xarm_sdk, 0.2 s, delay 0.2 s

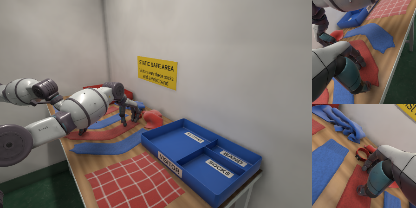R 769 -61 21, 0 0 -100, 95 31 1, 49, tips 22 23 153, 30 92 155, 6 92 154. L 476 -7 22, 0 0 -100, -80 60 0, 50, tips 21 -23 153, 30 -93 155, 6 -93 154. Base. Camera 382 -884 477, 54 76 -36, 82 -57 1
right.set_servo_cartesian([768.7, -60.7, 21.4, 179.7, 0.0, 108.3])
right.set_gripper_position(350)
right.move_thumb(21.6, 23.0, 153.2)
right.move_index(29.6, 92.4, 154.8)
right.move_middle(5.9, 92.5, 154.4)
left.set_servo_cartesian([476.1, -7.5, 22.2, -179.8, -0.2, -127.1])
left.set_gripper_position(355)
left.move_thumb(21.4, -22.9, 153.0)
left.move_index(29.7, -93.1, 154.6)
left.move_middle(6.0, -93.1, 154.2)
base.move(0.0, 0.0, 0.0)

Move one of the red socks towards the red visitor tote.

right.set_servo_cartesian([768.1, -61.5, 17.3, 179.9, 0.0, 108.3])
right.set_gripper_position(361)
right.move_thumb(21.4, 22.4, 153.1)
right.move_index(30.5, 93.8, 154.7)
right.move_middle(5.9, 93.6, 154.5)
left.set_servo_cartesian([476.1, -7.5, 17.6, -180.1, -0.3, -127.1])
left.set_gripper_position(356)
left.move_thumb(21.6, -22.8, 153.0)
left.move_index(29.6, -92.9, 153.9)
left.move_middle(6.0, -93.2, 154.2)
base.move(-0.1, -0.1, 0.0)
